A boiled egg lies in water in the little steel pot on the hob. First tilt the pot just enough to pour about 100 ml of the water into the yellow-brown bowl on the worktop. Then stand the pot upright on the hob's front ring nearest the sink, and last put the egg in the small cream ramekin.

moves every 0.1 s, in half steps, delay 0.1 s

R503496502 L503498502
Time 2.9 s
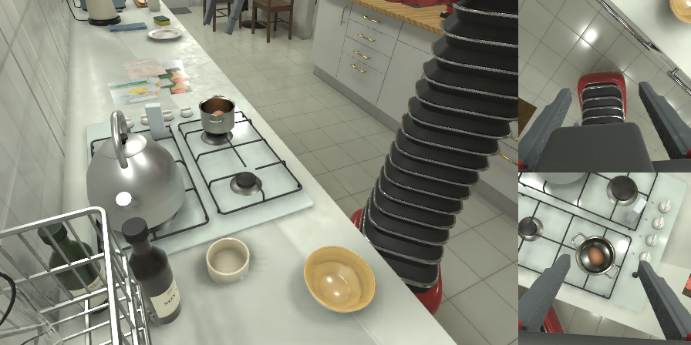C542 R475563448466590473434497575080e543522477 L606568327500600500406500535080e651506345

R501498498497498501500
R500500496494498503500e495518497
R496508491487496507500e496540495
R493518484479492509500e495566493
R492538477470490513500e496596486
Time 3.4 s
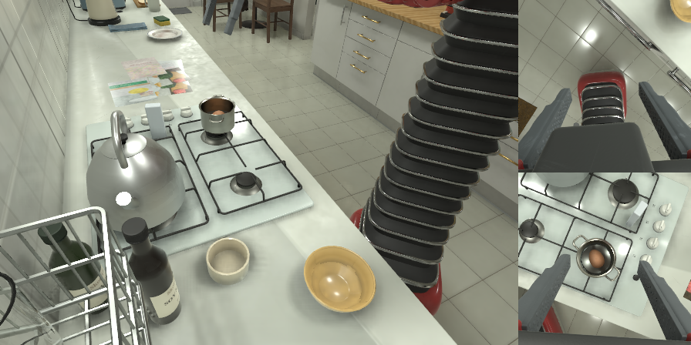C542 R475563448465589470433498574080e542524476 L606568327500600500406500535080e651506345

R493558475463488516460e499626477
R499584477462486518460e509644471
R510606478465486517460e520650468
R521622480473484519472
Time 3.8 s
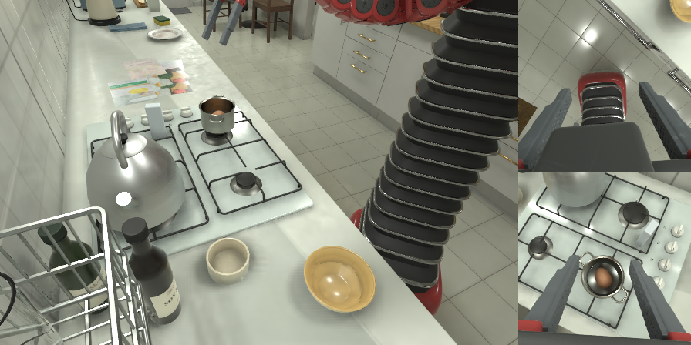C542 R473569444461580455429505570059e542542474 L606568327500600500406500535080e651506345

R531626478480482519500
R539620476489480519500
R543608472496478519500
R540586474501478514500
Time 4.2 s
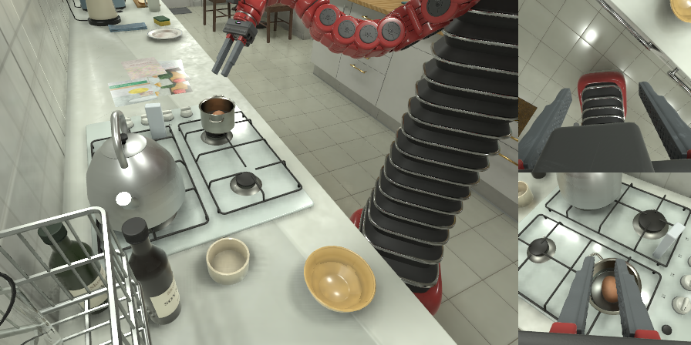C542 R477592440458567438421507561024e548565468 L606568327500600500406500535080e651506345

R532556479503482511500
R524532486503486506500
hold
hold
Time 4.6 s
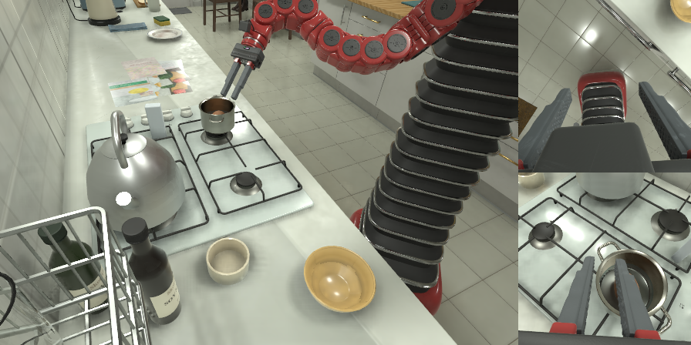C542 R482604436460564434415500552024e552575463 L606568327500600500406500535080e651506345

hold
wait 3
R503494502
R505494503
hold
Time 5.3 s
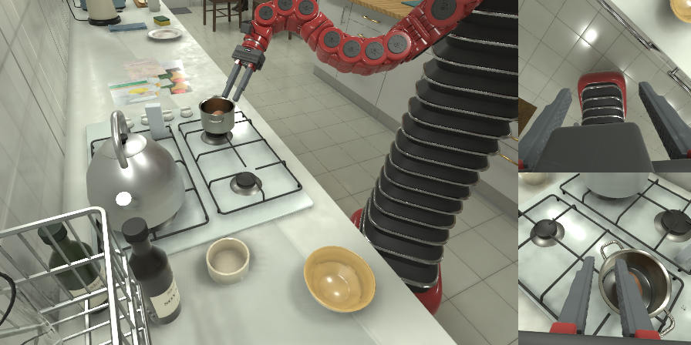C542 R483604436461564434414500551024e552576463 L606568327500600500406500535080e651506345

hold
hold
R501508498
R500520496
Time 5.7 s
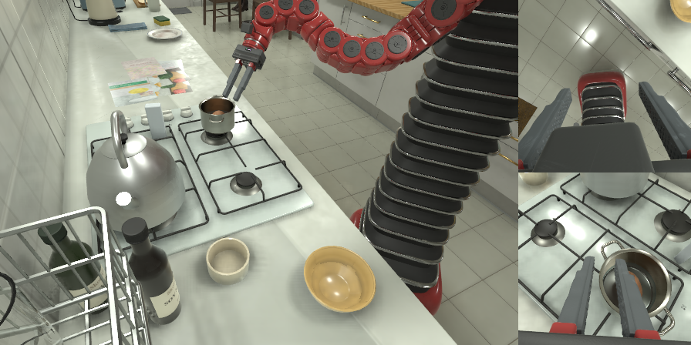C542 R483604436461564434414500551024e552576463 L606568327500600500406500535080e651506345

R498538492
R497550489
R495556488
R496554491
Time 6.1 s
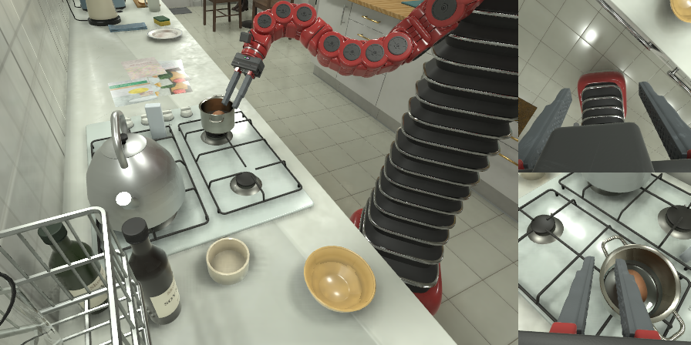C542 R482611435461564434414500551024e553578463 L606568327500600500406500535080e651506345

R498542495
R501528498500502500500
R502516501
R504510500
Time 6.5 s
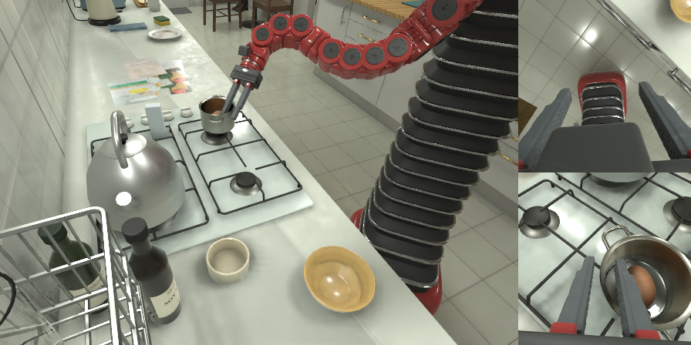C542 R481618433461564434414500551024e554582462 L606568327500600500406500535080e651506345

hold
hold
hold
R502496501500500500476
hold
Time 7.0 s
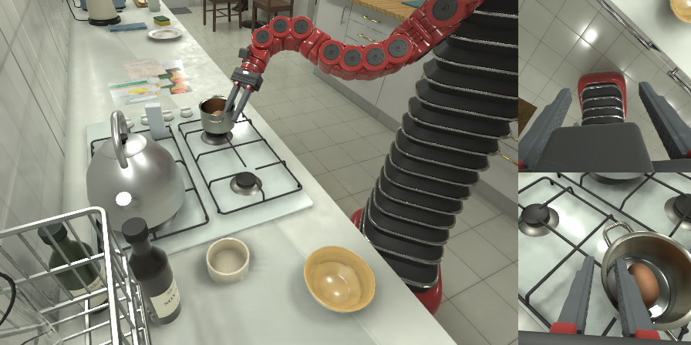C542 R482619433461564434414500551024e554583462 L606568327500600500406500535080e651506345

hold
hold
hold
hold
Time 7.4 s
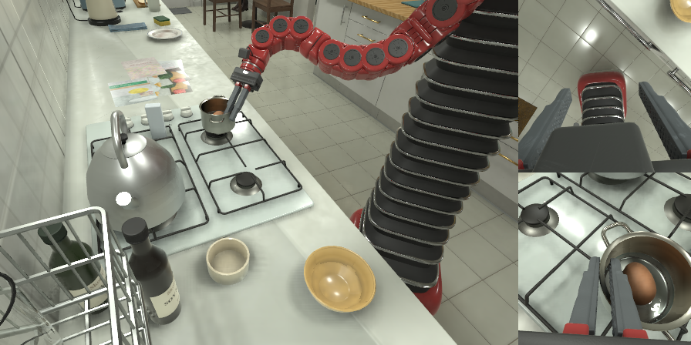C542 R482619433461565434414500551011e554583462 L606568327500600500406500535080e651506345

R503496502499498502500
R503494502501496503500
R504490505506492506500
R506484506511488509500
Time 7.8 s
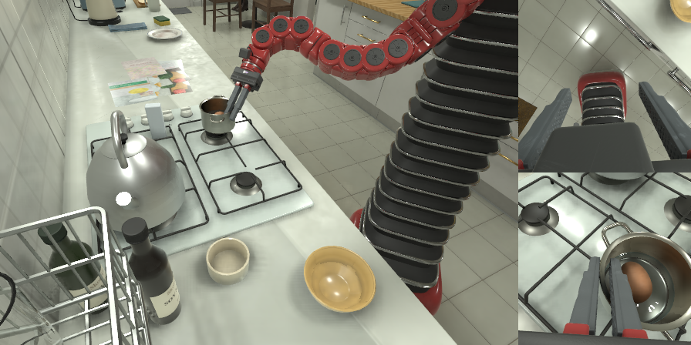C542 R482619434461565434413498550010e554583462 L606568327500600500406500535080e651506345

R508478509514484512500
R508476509516480516500
R508464507514482515500
R512452500512488511500
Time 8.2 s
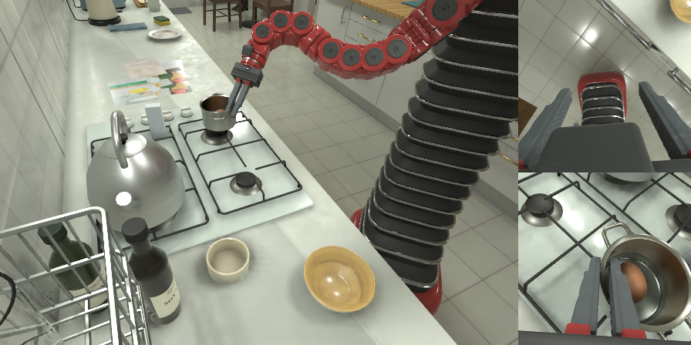C542 R482616435462567436410489541009e553582462 L606569327500600500406500535080e651506345

R514446492506492506500
R512450486
R509462489501498503500
hold
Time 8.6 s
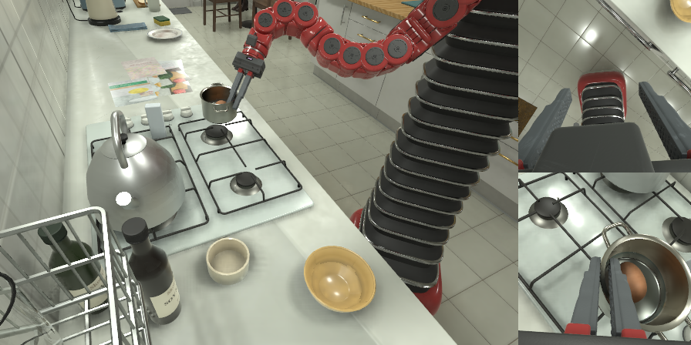C542 R484610434463569437408485537009e552578460 L606568327500600500406500535080e651506345

hold
hold
hold
hold
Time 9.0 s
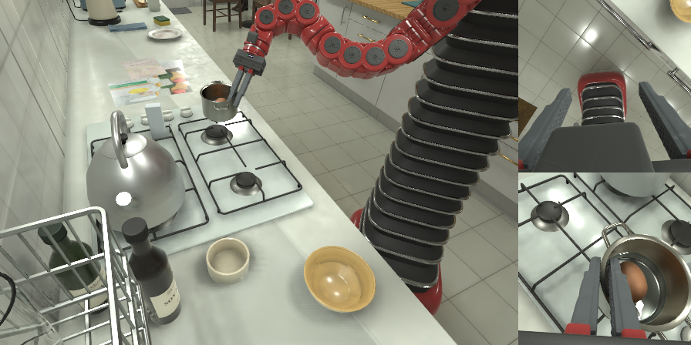C542 R484608433463569437408484537009e552577459 L606568327500600500406500535080e651506345

hold
Re499512511
Re499518518
R503494504501500503500e500522525
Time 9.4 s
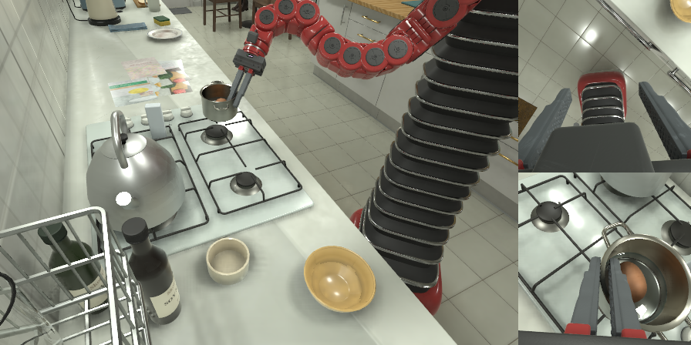C542 R484608433463569437408485537009e552578459 L606568327500600500406500535080e651506345

Re500520528
Re500516528
Re500514528
Re502512529
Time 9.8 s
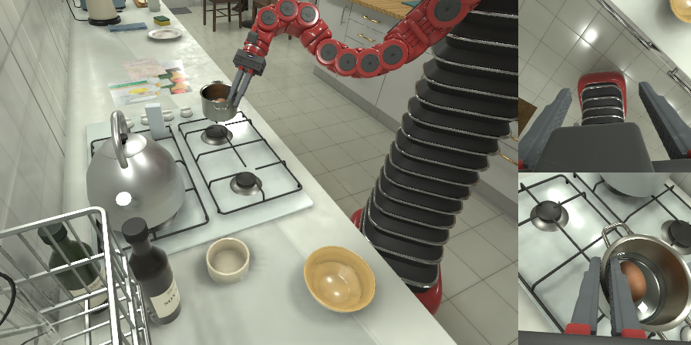C542 R484608433463569437408484537009e553581464 L606568327500600500406500535080e651506345

Re502510529
Re505508528
Re502504529
Re504502530
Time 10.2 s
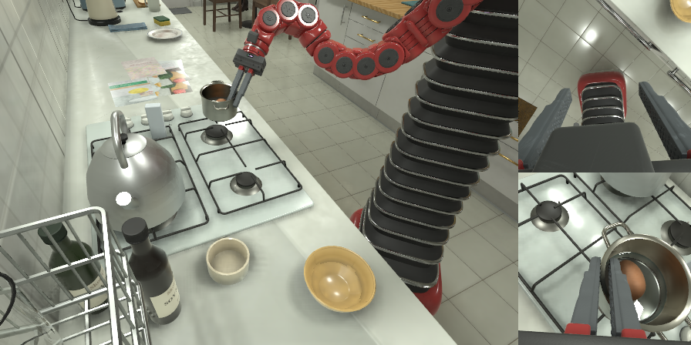C542 R484608433463569437408484537009e553583469 L606568327500600500406500535080e651506345

Re504500530
R505496498e505500524 L505498498
R509494492e509502512 L511498492500498500500
R517494478499502502500e511504501 L520498486500496500500
